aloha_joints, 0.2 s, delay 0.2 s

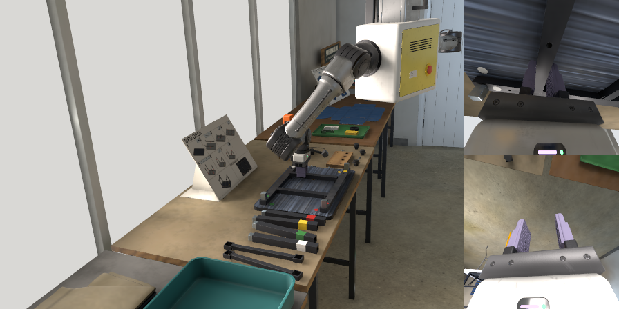R joints 18 87 -22 133 85 -90 -1, 331 -401 346, 0 0 -100, 72 -70 0, 46. L joints 20 45 -65 115 36 -80 87, 316 200 43, 2 -3 -100, -41 91 -4, 21. Torso joints 468. Base. Camera -881 1548 754, 74 -59 -32, -64 -76 -8
[0.347, 0.792, -1.137, 2.015, 0.631, -1.395, 1.518, 0.22, 0.320, 1.514, -0.381, 2.329, 1.492, -1.564, -0.021, 0.49, 0.468, 0.000, 0.000, 0.000]

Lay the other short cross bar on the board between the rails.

[0.341, 0.785, -1.140, 1.993, 0.627, -1.380, 1.510, 0.38, 0.319, 1.515, -0.381, 2.330, 1.493, -1.564, -0.021, 0.49, 0.468, 0.000, 0.000, 0.000]
